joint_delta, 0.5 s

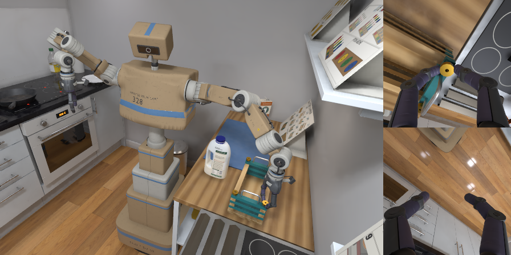R joints 151 46 -117 124 -84 42 123, 294 -311 332, 1 0 -100, 80 61 0, 62, tips 0 -40 146, 0 39 147. L joints -61 128 -1 51 -35 52 -51, 353 680 130, 0 0 -100, 90 43 0, 20, tips 0 18 146, 0 -18 147. Torso joints 536. Base. Camera 1076 544 837, -83 -24 -50, -32 94 7

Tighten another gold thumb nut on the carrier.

R500501500500500500499500t500500500i500500500 L529539341554733515075484t500490496i500519493 B500500500
